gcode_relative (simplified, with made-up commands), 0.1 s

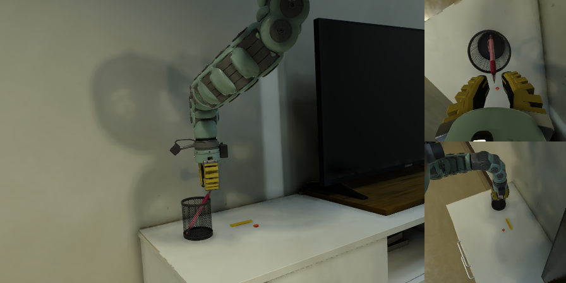R 545 31 138, 1 -1 -100, 97 -24 1, 25. Camera -237 427 329, 88 -47 -8, -47 -88 -7

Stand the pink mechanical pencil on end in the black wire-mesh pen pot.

G91 G1 X0.1 Y0.8 Z-6.7 A0.0 B0.0 C0.0 S23.6
